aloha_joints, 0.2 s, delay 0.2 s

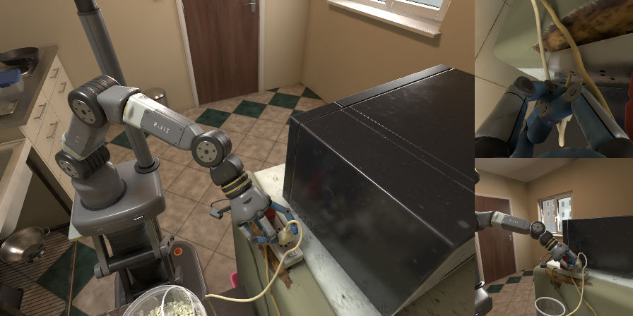R joints -46 32 76 -29 32 -32, 474 390 50, 64 30 -70, -21 95 22, 27, tips 0 6 112, -18 0 76, 0 47 125, 11 0 96. Torso joints 279. Camera 723 244 537, -71 23 -67, 35 94 -5
[-0.807, 0.563, 1.326, -0.509, 0.552, -0.554, 0.21, 0.000, 0.006, 0.112, -0.018, 0.000, 0.076, 0.000, 0.047, 0.125, 0.011, 0.000, 0.096, 0.279]

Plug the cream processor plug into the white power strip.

[-0.813, 0.585, 1.321, -0.535, 0.548, -0.497, 0.10, 0.000, 0.017, 0.101, -0.017, 0.000, 0.080, 0.000, 0.029, 0.122, 0.018, 0.000, 0.082, 0.279]
